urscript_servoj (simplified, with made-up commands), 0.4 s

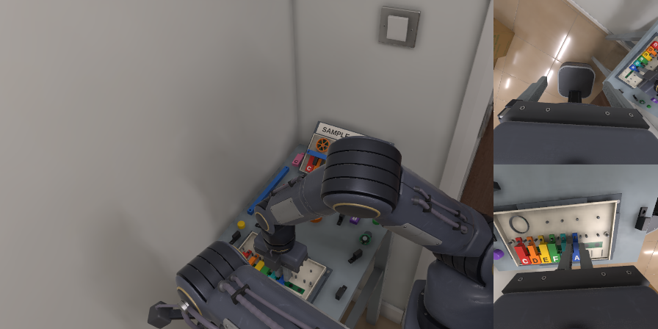R joints -38 53 -63 113 43 39 72, 415 -257 36, 0 0 -100, -89 46 0, 13. L joints -30 29 3 86 -19 77 38, 444 39 264, 0 0 -100, 0 -100 0, 110. Torso joints 502. Base. Camera 324 285 901, 18 -71 -68, -98 -13 -12
right: servoj([-0.6620, 0.9254, -1.1058, 1.9807, 0.7563, 0.6879, 1.2505])
right: rq_move(225)
left: servoj([-0.5177, 0.5068, 0.0446, 1.4956, -0.3260, 1.3434, 0.6657])
left: rq_move(0)
set_torso([0.502])
set_base([0.000, 0.000, 0.0000])

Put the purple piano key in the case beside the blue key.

right: servoj([-0.6726, 0.8203, -1.1966, 2.0486, 0.6818, 0.6993, 1.1915])
set_base([0.000, 0.000, 0.0003])
